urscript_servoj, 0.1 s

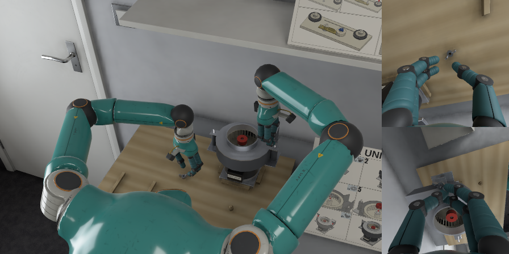R joints 112 51 -89 84 107 -90 -114, 510 -148 209, -2 -9 -100, -98 21 0, 0, tips 0 -2 144, 12 5 145, -12 -4 143. L joints 84 49 -73 105 -95 86 144, 433 105 64, 0 0 -100, 33 94 0, 24, tips 0 22 146, 12 -20 147, -12 -20 147. Torso joints 478. Base. Camera -441 -353 1207, 64 32 -70, 39 -92 -6
servoj([1.9476, 0.8879, -1.5611, 1.4648, 1.8741, -1.5660, -1.9824]) # right
rq_move(255) # right
set_thumb([0.000, -0.002, 0.144]) # right
set_index([0.012, 0.005, 0.145]) # right
set_middle([-0.012, -0.004, 0.143]) # right
servoj([1.4641, 0.8476, -1.2697, 1.8311, -1.6621, 1.4962, 2.5157]) # left
rq_move(206) # left
set_thumb([0.000, 0.022, 0.146]) # left
set_index([0.012, -0.020, 0.147]) # left
set_middle([-0.012, -0.020, 0.147]) # left
set_torso([0.478])
set_base([0.000, 0.000, 0.0000])

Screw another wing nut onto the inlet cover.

servoj([1.9423, 0.8846, -1.5620, 1.4611, 1.8707, -1.5630, -1.9837]) # right
set_thumb([0.000, 0.015, 0.135]) # right
set_index([0.012, -0.019, 0.130]) # right
set_middle([-0.012, -0.015, 0.136]) # right
set_thumb([0.000, 0.022, 0.145]) # left
set_index([0.012, -0.020, 0.146]) # left
set_middle([-0.012, -0.020, 0.146]) # left
set_base([0.000, 0.000, -0.0001])
